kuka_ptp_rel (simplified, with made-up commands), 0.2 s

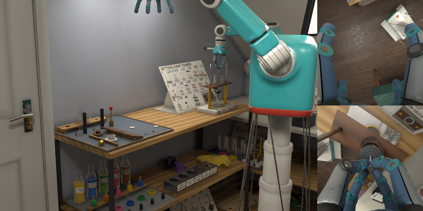R joints 37 100 -38 83 -78 87 -55, 380 -626 1124, 3 1 -100, -61 -79 -2, 8, tips 0 -10 123, 11 0 123, 0 12 123, -11 0 123. L joints 138 34 -136 28 -25 115 -78, 503 239 1465, 0 0 -100, 0 -100 0, 126, tips 0 73 123, 73 0 123, 0 -73 123, -73 0 123. Torso joints 559. Base. Camera -26 1848 1493, 29 -93 -24, -95 -30 0

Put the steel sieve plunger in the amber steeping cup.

R: PTP_REL {A1 -0.62, A2 -0.08, A3 -0.23, A4 0.17, A5 -0.01, A6 -0.87, A7 -0.02}
R: GRIP(0.0)
R: SET_index({index_x 0.1, index_y 0.0, index_z -1.0})
R: SET_ring({ring_x 0.0, ring_y 0.0, ring_z -1.0})
L: PTP_REL {A1 0.05, A2 0.05, A3 0.00, A4 0.12, A5 0.00, A6 -0.05, A7 0.03}
